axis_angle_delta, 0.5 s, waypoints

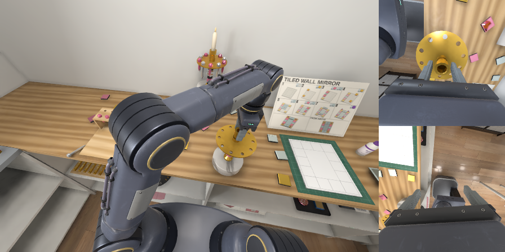R 117 -484 1192, 0 0 -100, -98 -21 0, 110. L 393 -129 1098, 0 0 -100, 100 1 0, 45. Base. Head 8 49. Camera 48 9 1504, 65 9 -75, 14 -99 0

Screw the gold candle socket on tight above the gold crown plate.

right position: 0.0 0.0 0.0; rotation: -0.80 -0.60 -0.01 0.1
left position: 0.0 0.1 -0.1; rotation: 0.19 -0.70 -0.69 0.7; gripper: 2.9
base: 0.0 0.0 0.0
